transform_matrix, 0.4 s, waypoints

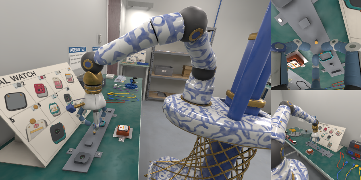R 509 297 849, 0 -1 -100, 60 -80 1, 28, tips 0 -22 133, 19 11 133, -19 11 133. Camera 298 702 1170, 14 -93 -33, -98 -18 9
matrix: 0.798 0.603 -0.001 0.509 0.603 -0.798 -0.013 0.297 -0.008 0.010 -1.000 0.849; gripper: 0.028; thumb: 0.000 -0.022 0.133; index: 0.019 0.011 0.133; middle: -0.019 0.011 0.133

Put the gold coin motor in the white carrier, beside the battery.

matrix: 0.798 0.603 0.006 0.510 0.603 -0.798 -0.002 0.295 0.003 0.005 -1.000 0.816; gripper: 0.017; thumb: 0.000 -0.017 0.132; index: 0.014 0.008 0.131; middle: -0.013 0.008 0.131
